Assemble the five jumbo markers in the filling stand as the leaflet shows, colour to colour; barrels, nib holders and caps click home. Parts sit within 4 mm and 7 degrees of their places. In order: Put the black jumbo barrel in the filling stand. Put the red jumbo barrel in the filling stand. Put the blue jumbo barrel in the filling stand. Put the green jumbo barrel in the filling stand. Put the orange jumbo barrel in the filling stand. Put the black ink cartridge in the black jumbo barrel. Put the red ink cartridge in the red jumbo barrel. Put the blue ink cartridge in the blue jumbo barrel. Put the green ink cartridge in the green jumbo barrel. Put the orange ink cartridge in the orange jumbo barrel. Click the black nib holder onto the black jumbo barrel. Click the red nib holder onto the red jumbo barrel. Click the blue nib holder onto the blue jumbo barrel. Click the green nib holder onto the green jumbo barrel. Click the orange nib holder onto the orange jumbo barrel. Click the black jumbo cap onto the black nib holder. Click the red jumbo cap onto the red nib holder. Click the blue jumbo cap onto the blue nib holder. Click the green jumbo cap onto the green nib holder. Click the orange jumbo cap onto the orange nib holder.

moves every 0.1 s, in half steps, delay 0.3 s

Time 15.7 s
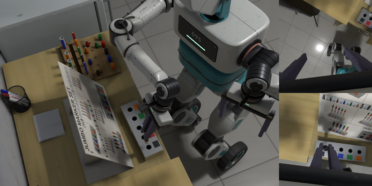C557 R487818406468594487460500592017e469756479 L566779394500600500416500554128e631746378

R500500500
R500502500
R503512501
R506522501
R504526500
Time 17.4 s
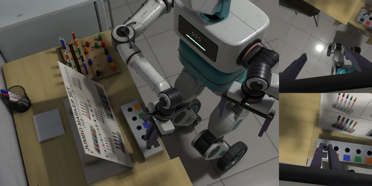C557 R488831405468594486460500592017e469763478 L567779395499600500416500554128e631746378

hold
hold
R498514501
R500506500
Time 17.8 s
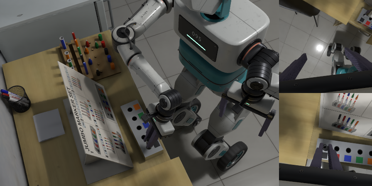C557 R488834405468594486460500592017e469764478 L567779395499600500416500554128e631747378

R500500500
R500496500
hold
hold
R500500500
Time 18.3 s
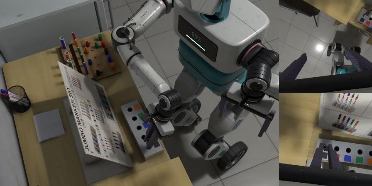C557 R488834405468594486460500592017e469764478 L566779394500600500416500554128e631747378

hold
hold
hold
R500500500500500500517
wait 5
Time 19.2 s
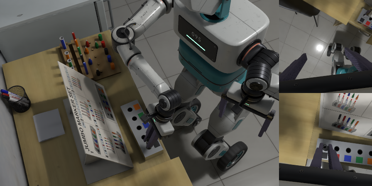C557 R488834405469594486460500592019e469764478 L566779394500600500416500554128e631746378

R501494502
R501482502
R498462501
R496436505
R489420516
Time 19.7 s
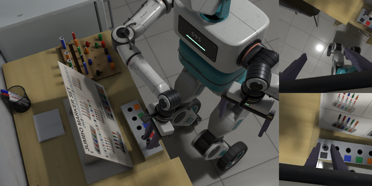C557 R488833405469594486460500592034e469763478 L566779394500600500416500554128e631746378

R475420536
R463436558
R450462575
R443484587502502499500
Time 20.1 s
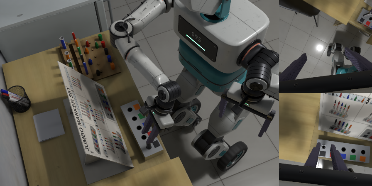C557 R487820407468594486460500592034e467757480 L566779394500600500416500554128e631746378

R442494590
R442498590503502501500
R441500591
R441500591502502499500
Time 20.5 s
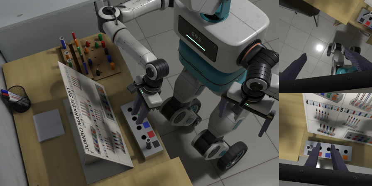C557 R475810425469594486460501592034e452752499 L566779394499600500416499554128e631747378

R441500591502504499500
R442500590
R442498590
R442498590
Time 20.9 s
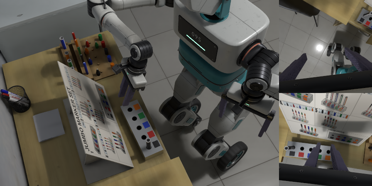C557 R464810443469594486461500592034e445752516 L566779394499600500416499554128e631747378

R441500588500502500500
R438500585
R434502583503504501500
R428508577
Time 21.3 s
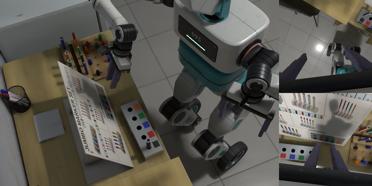C557 R451809463469594487462500593034e441755540 L566779394499600500416499554128e631747378

R421514570
R416520561
R412526547
R411534534500502500500
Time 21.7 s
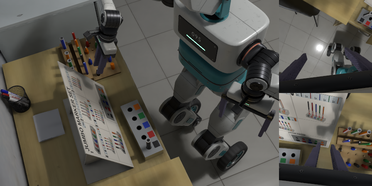C557 R436810482468594487464500593034e445758564 L566779394499600500416499554128e631747378

R414536520
R428534514
R453526508
R475516501
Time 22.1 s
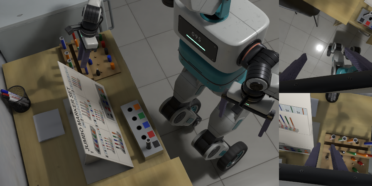C557 R417816493469594488464500593034e450762575 L566779394499600500416499554128e631747378

R492508498
hold
hold
hold
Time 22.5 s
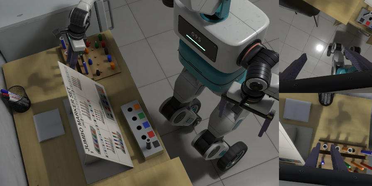C557 R405822495469594488465500594034e450764574 L566779394500600500416500554128e631747378

R500512500
R500526500
R500540500501502502500
R500546500
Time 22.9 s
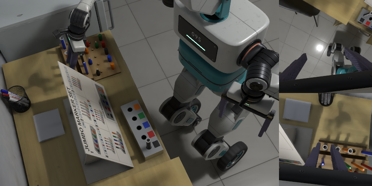C557 R405822495468594488465500594034e450764574 L566779394500600500416500554128e631746378

R500540500
R500526500
R500512500
hold
